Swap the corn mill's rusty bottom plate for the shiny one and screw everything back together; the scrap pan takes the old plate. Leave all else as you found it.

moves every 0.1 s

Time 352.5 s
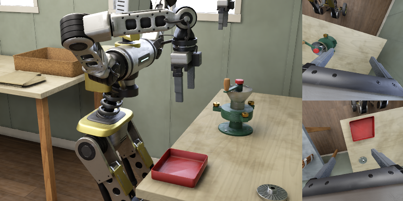C519 R522578491506600502536496593110e447533487 L584553675500600500536500593110e518518697

R488501488502499496500e482510497
R488503488502498495500e481512497
R488504489502497495500e481513497
R488505491503497495500e482515497
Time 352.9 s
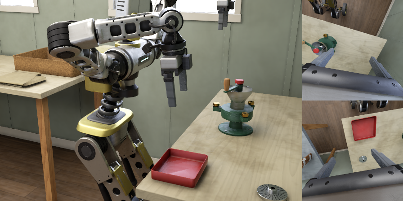C519 R517579486513599505533490594110e439539486 L584553675500600500536500593110e518518697

R489507492504496495500e483518496
R491510494504494494500e484521496
R493511496504493494500e486521496
R495511499504492493500e488524495
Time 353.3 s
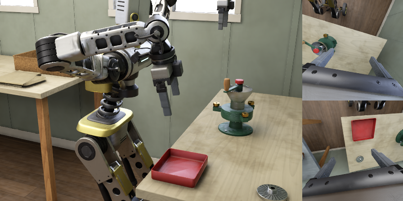C519 R513583483522597513523482596110e431548484 L584553675500600500536500593110e518518697

R498512502504490493500e491527494
R502514505503489493500e495527494
R506514508503488492500
R509512512503486491500e502526494
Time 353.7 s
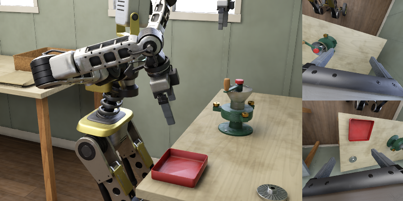C519 R513589485530593523504475597110e429560481 L584553675500600500536500593110e518518697

R512511516503484491500e507526493
R515510520502482491500e512526491
R518508524500481491500
R520506526499480491500e521522492
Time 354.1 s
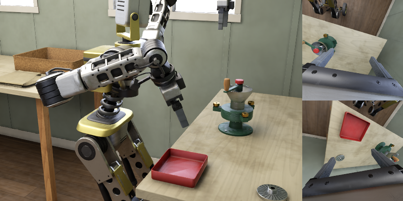C519 R519593492535588533478473594110e434572478 L584553675500600500536500593110e518518697

R521503529498478490500e524517493 Le500499501
R521501532497477490500e526513493
R520498534495477490500e529508494
R519496535494476490500e530502495
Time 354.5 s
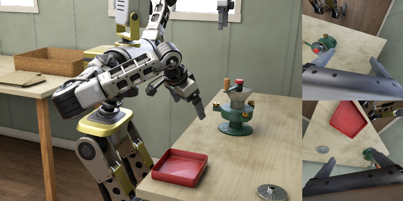C519 R529594508534584542441484579110e445578475 L584553675500600500536500593110e518518697

R518495536493476491500e531498496
R516495536491476491500e534494498
R513494536489476491500e533490499
R510494534488476492500e531484501 Le499500500
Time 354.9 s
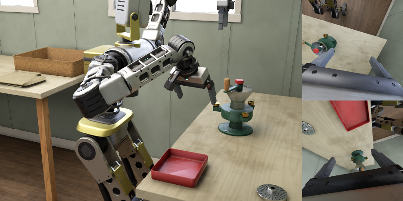C519 R536592524530586542415504552110e460575474 L584553675500600500536500593110e518518697

R508495532487476492500e528480503
R506496529486477493500e527476505
R504496525485478494500e525473507
R503497522484480494500e521472508
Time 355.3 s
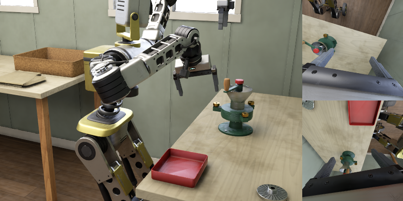C519 R539590537525591533403521515110e473565477 L584553675500600500536500593110e518518697

R501499518483481494500e518471510
R500499514483482495500e515469512
R500499510483483497500e512468513
R500500506483485497500e510470514
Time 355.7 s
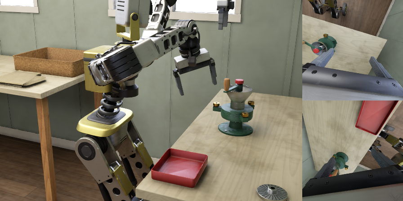C519 R539589543525595517405528485110e480551482 L584553675500600500536500593110e518518697

R499500503483487497500e506469515
R498500500483488498500e504469516
R499499497483489499500e502472516
R499498495484491499500e500474516
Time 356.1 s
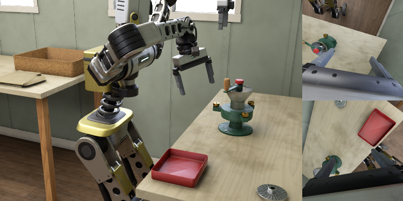C519 R539589544527596494413522457110e482538489 L584554675500600500536500593110e518518697

R499498493486492499500e497475516
R499497492487493500500e496477515
R499497492487495500500e496479515
R499497492488496500500e496482514
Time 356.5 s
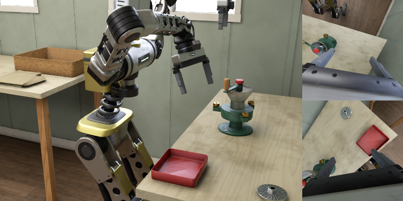C519 R538588540529593477418512444110e480528496 L584553675500600500536500593110e518518697

R499496492490496500500e495485512
R499496492491497500500e495487510
R499496492492498500500e496489509
R499497494494498500500e496491508
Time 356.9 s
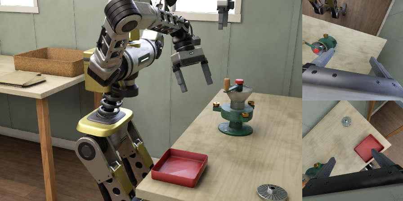C519 R538587537531589466421504439110e478522500 L584553675500600500536500593110e518518697

R499498496495498500500e497493506
R500498496e498496504
R500499498498500500500
hold
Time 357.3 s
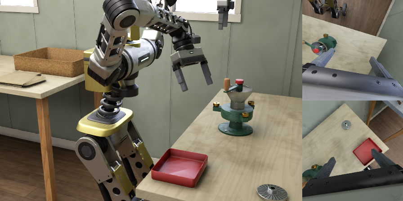C519 R538586535531587461422501438110e477520502 L584553675500600500536500593110e518518697

hold
hold
hold
L498499502500502500500
L495498505500505500500
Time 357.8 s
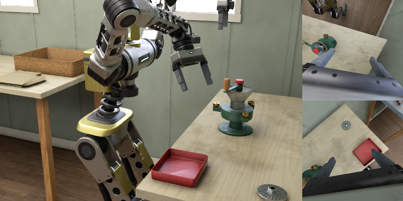C519 R538586535531586461422500438110e477519502 L583553675500600500538500593110e517518697

L490497510501510500500e490502506
L484495515501516500500e484502508
L479495518501521500500e480504511
L476496521500524500500e478507513
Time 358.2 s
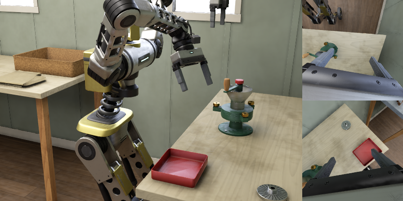C519 R538586535531586461422500438110e477520502 L577552681501600501558499582110e511519701

L474497522500527500500e476509515
L473499522501529500500e476511515
L473501521501530501500e477513514
L474502520500529501500e479514513
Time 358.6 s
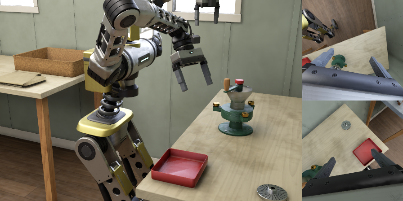C519 R538586535531586461422500438110e477520502 L565551691501600501587499549110e500525708

L476504517500527501500e481514512
L480505514500524501500e485513511
L484504510500520501500e489511508
L489503507500515501500e492508505
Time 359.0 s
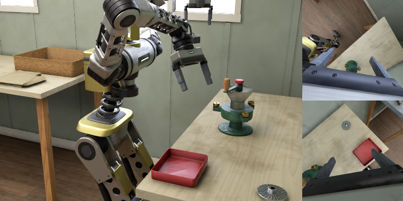C519 R538586535532586461422500438110e477520502 L556553697500600500599500514110e493531713

L493502504500509500500e495505503
L497501501500504500500
hold
hold
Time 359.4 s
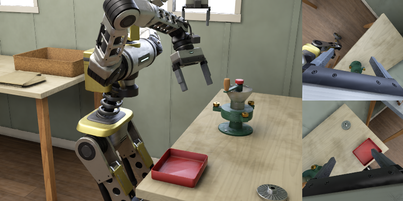C519 R538586535531586461422500438110e477520502 L554554698500600500600500506110e492532714

hold
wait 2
L501502501499500499500
L503504501497501498500
L505506501496503498500
